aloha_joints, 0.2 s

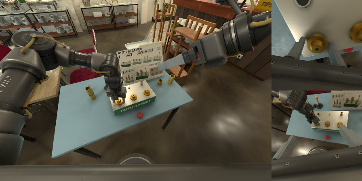R joints 147 47 -97 143 -47 11 -14, 383 -117 480, 45 58 -68, 68 -71 -16, 110. L joints 98 14 -113 103 -68 3 -8, 488 110 109, 0 0 -100, -12 -99 0, 58. Torso joints 732. Base. Camera 128 -1 644, 65 0 -76, -1 -100 0
[1.718, 0.244, -1.971, 1.805, -1.184, 0.058, -0.144, 0.53, 2.571, 0.827, -1.699, 2.500, -0.826, 0.200, -0.236, 1.00, 0.732, 0.000, 0.000, 0.000]

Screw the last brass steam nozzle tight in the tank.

[1.691, 0.254, -1.924, 1.799, -1.229, 0.043, 0.370, 0.53, 2.573, 0.827, -1.698, 2.496, -0.826, 0.204, -0.237, 1.00, 0.732, 0.000, 0.000, 0.000]
